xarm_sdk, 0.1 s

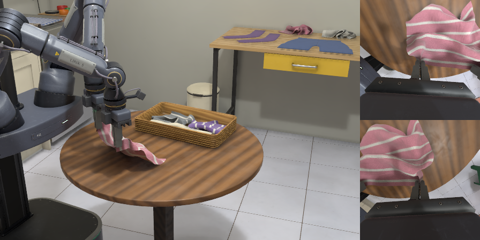R 528 -93 118, 0 0 -100, 88 -47 0, 2. L 391 -10 120, 1 0 -100, 86 -50 1, 2. Camera 1275 -1134 731, -42 82 -39, 89 45 0
right.set_servo_cartesian([527.8, -92.8, 118.0, 179.9, -0.3, 62.2])
right.set_gripper_position(16)
left.set_servo_cartesian([391.4, -10.1, 120.4, 179.6, 0.1, 59.7])
left.set_gripper_position(16)

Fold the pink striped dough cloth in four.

right.set_servo_cartesian([521.8, -95.0, 140.7, 180.0, -0.3, 57.1])
right.set_gripper_position(0)
left.set_servo_cartesian([394.5, 0.9, 143.5, 179.6, 0.1, 53.8])
left.set_gripper_position(0)
